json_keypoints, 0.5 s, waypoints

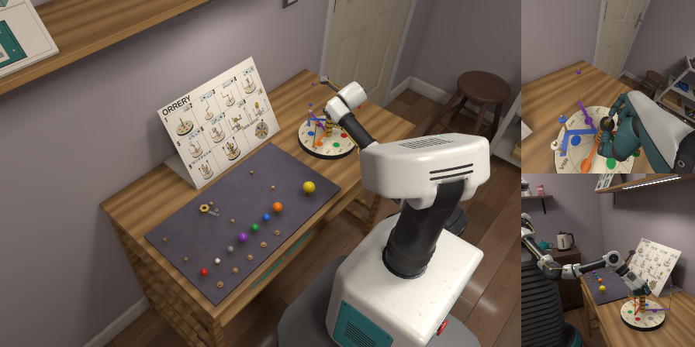R 543 -633 930, 36 9 -93, 25 -97 0, 18, tips 16 24 107, 17 69 109, 7 45 63, -10 43 56, -22 42 51. Base. Camera -58 396 1902, 45 -49 -75, -73 -68 0
{"arm": {"points": [499.8, -644.4, 1041.5, 538.5, -614.9, 930.2, 548.0, -651.3, 930.2], "thumb": [16.1, 24.1, 107.1], "index": [17.2, 68.8, 108.6], "middle": [6.7, 44.6, 63.0], "ring": [-9.9, 43.3, 55.8], "little": [-21.8, 41.5, 50.8]}, "base": [0.0, 0.0, 0.000]}

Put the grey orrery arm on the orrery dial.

{"arm": {"points": [500.5, -644.6, 1051.6, 539.0, -613.2, 940.4, 549.3, -653.3, 940.4], "thumb": [16.1, 21.5, 106.0], "index": [16.6, 73.1, 107.5], "middle": [6.7, 43.1, 73.3], "ring": [-9.8, 41.4, 64.4], "little": [-21.0, 39.7, 57.1]}, "base": [0.0, 0.0, 0.001]}
